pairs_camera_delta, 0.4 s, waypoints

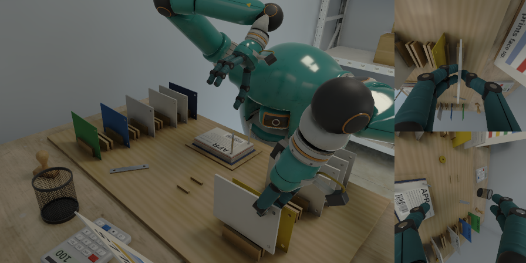R 77 -101 803, -49 87 -9, -51 -37 -78, 116, tips 0 -67 145, 12 66 146, -12 66 147. L 120 133 543, -26 71 66, -71 32 -63, 0, tips 0 7 145, 12 -9 146, -12 -9 146. Base. Camera 512, 2 -88 -48

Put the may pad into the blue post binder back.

R: position x=+10 y=+4 z=-7 rotation rx=-2.3 ry=-1.6 rz=+2.8 grip=+1 thumb thumb_x=+0 thumb_y=-1 thumb_z=+0 index index_x=+0 index_y=+0 index_z=+0 middle middle_x=+0 middle_y=+0 middle_z=+1 | L: position x=-34 y=-94 z=+0 rotation rx=+0.9 ry=+0.5 rz=-0.9 thumb thumb_x=+0 thumb_y=-24 thumb_z=-14 index index_x=+0 index_y=+18 index_z=-8 middle middle_x=+0 middle_y=+20 middle_z=-10 | base forward=+0 left=+0 turn_left=+0.0
